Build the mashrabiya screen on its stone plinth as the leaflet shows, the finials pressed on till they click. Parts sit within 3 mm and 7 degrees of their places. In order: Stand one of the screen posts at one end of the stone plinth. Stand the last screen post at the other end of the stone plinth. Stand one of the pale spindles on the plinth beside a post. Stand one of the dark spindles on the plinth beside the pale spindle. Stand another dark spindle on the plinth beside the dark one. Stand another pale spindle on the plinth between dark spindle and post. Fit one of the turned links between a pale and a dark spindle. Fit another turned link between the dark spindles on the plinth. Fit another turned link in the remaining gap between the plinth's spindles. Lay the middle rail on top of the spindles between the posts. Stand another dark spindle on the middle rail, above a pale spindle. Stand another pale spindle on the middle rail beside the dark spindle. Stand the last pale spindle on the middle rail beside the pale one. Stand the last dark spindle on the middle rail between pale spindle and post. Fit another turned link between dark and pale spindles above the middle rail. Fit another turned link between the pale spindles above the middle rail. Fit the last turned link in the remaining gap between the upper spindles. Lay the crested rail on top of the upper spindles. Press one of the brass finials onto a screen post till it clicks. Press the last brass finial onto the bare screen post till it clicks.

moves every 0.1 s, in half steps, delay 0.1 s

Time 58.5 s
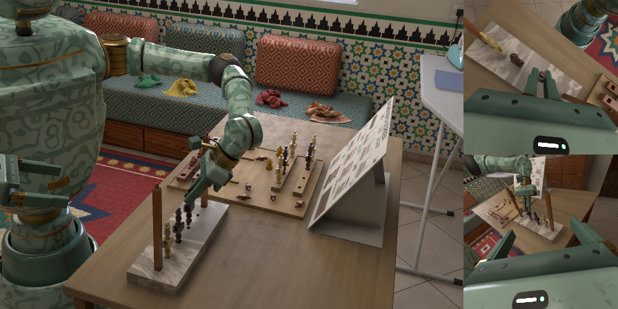C527 R427619441586532540542500409110e309599418 L482656489444582494491500600013e502600568

L500522504500500500500
L498522504
L500516504
hold
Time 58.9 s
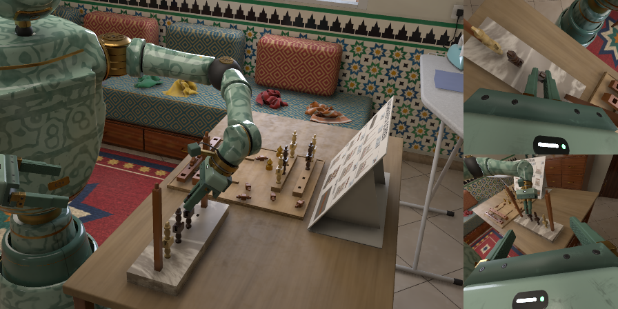C527 R427619441586532539542500409110e309599418 L482661489444583495492500600013e502602567

hold
hold
L498502504500500500521
hold
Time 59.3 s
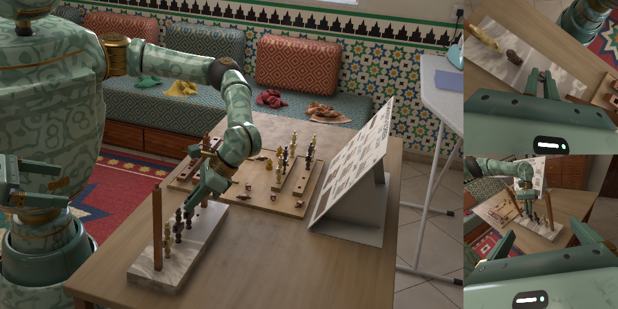C527 R427619441586532540542500409110e309599418 L482661489444583495492500600013e502602567

hold
L500502504
L502500504
L513484505
L527466507500498500500
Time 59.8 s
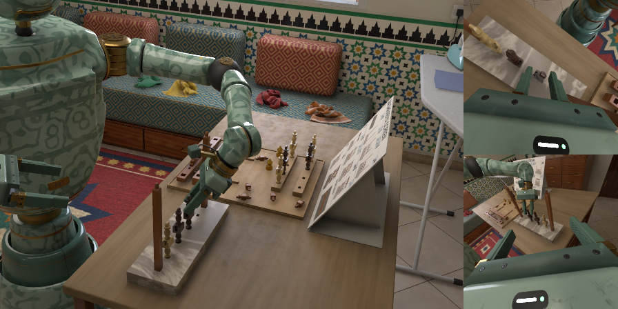C527 R427619441586532540542500409110e309599418 L482661489444583496492500600034e502602567

L543452509500482500500
L556450512500466500500
L566452515500452498500
L568456517500444498500e502478518
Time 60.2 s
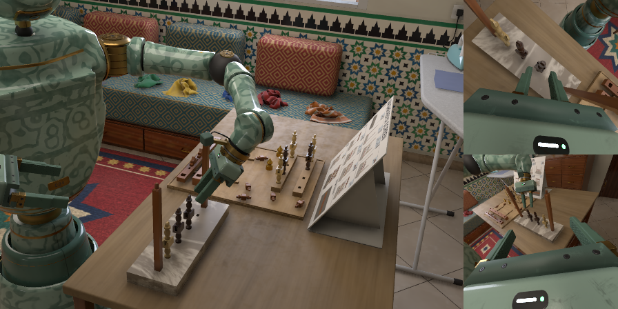C527 R427619441586532540542500409110e309599418 L490652490445583489480500598034e502598571

L566460519500442500500
L565464521500442500500
L563468527500442500500
L564470531500442500500
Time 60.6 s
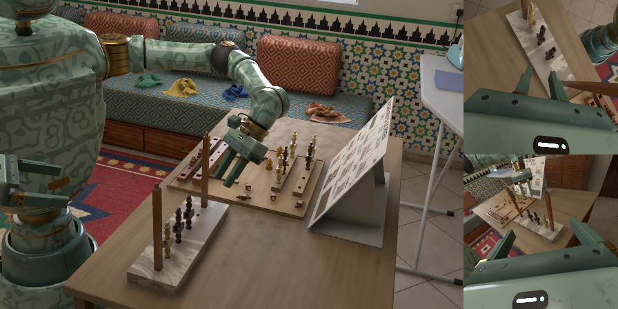C527 R427619441586532540542500409110e309599418 L504643493454583468443500582034e502595584

L562472535500440500500
L560474538500440498500
L561476542500442498500
L561478544500442500500
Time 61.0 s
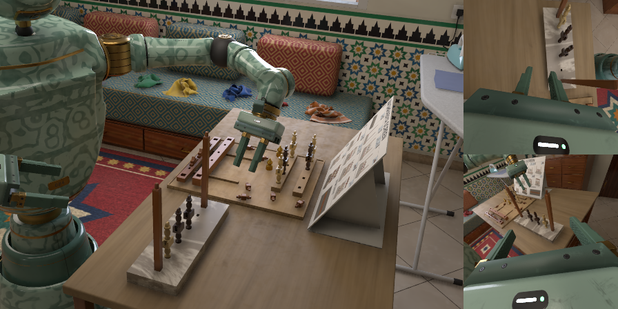C527 R427619441586532540542500409110e309599418 L517637500472583452414500551034e500594597

L561480546500442500500
L560482548500442500500
L558484550500442500500
L556488552500442500500
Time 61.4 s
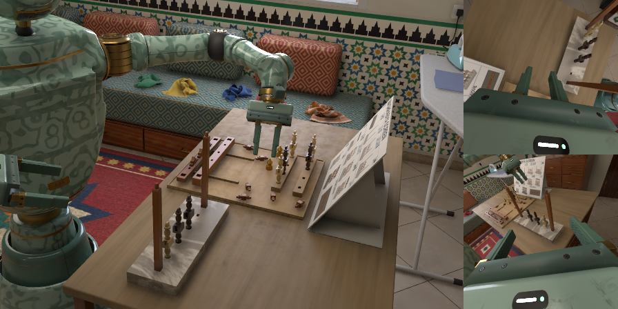C527 R427619441586532540542500409110e309599418 L528632507491583445401500516034e496593607

L556490554502442500500
L555492558500440500500
L553494561500440498500
L551496561500442498500
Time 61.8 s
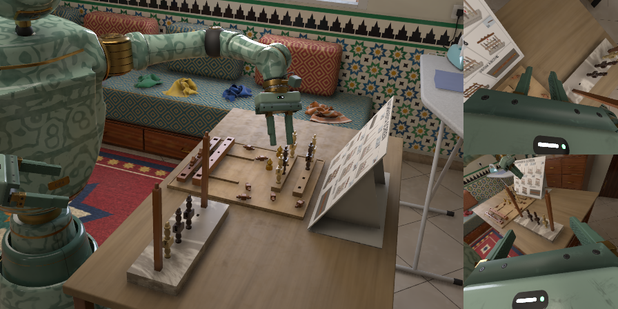C527 R427619441586532540542500409110e309599418 L540629518514583447403500474034e493593615

L549498563500442500500
L549502565500442500500
L548504567500440500500
L544508570500440500500e512488483
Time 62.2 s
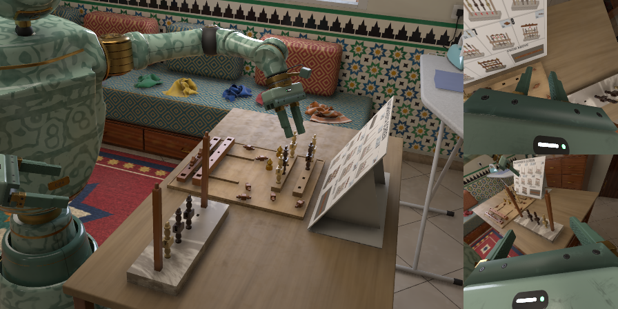C527 R427619441586532540542500409110e309599418 L551628532538583459426500433034e490593620

L542510570500442500500
L540510572500442498500
L538516574502440500500
L536520575502440500500
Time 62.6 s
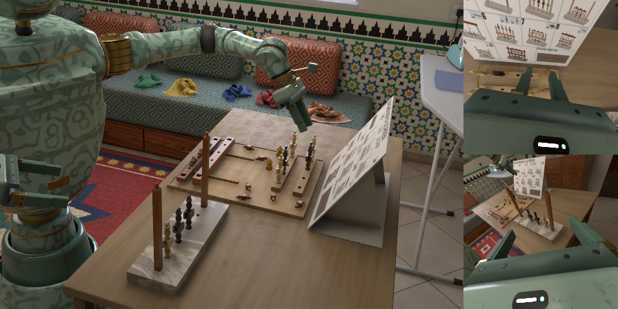C527 R427619441586532540542500409110e309599418 L560629546552583477460499408034e488593622

L534524573500442500500
L532528573500442500500
L528532575502440500500
L526540576502440500500
